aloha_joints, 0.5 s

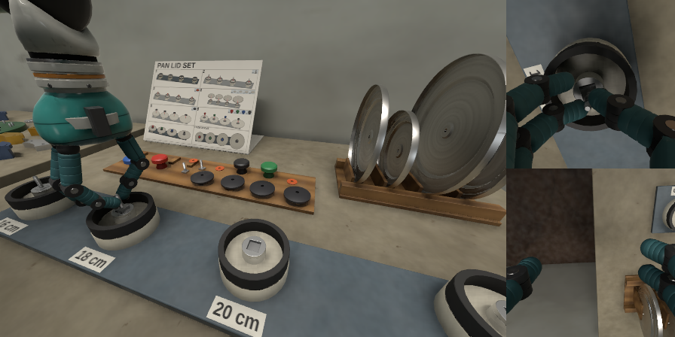R joints 99 115 -62 116 119 -105 -61, 308 -422 339, 0 1 -100, -1 100 1, 80, tips 0 -49 145, 12 48 147, -12 48 147. L joints 76 86 -76 130 -96 75 45, 341 294 66, -3 4 -100, 95 -31 -4, 5, tips 0 7 142, 12 -21 147, -12 -9 143. Torso joints 467. Base. Head 18 29. Camera 194 28 235, 83 27 -48, 31 -95 0
[1.323, 1.498, -1.332, 2.266, -1.668, 1.317, 0.777, 0.04, 0.000, 0.007, 0.142, 0.012, -0.021, 0.147, -0.012, -0.009, 0.143, 1.732, 1.999, -1.074, 2.017, 2.069, -1.837, -1.060, 0.63, 0.000, -0.049, 0.145, 0.012, 0.048, 0.147, -0.012, 0.048, 0.147, 0.467, 0.000, 0.000, 0.000, 0.316, 0.504]

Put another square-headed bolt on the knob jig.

[1.311, 1.494, -1.335, 2.264, -1.682, 1.309, 0.779, 0.02, 0.000, 0.005, 0.141, 0.012, -0.021, 0.147, -0.012, -0.006, 0.142, 1.732, 1.999, -1.074, 2.017, 2.069, -1.837, -1.060, 0.64, 0.000, -0.049, 0.145, 0.012, 0.048, 0.147, -0.012, 0.048, 0.147, 0.467, 0.000, 0.000, 0.000, 0.314, 0.503]
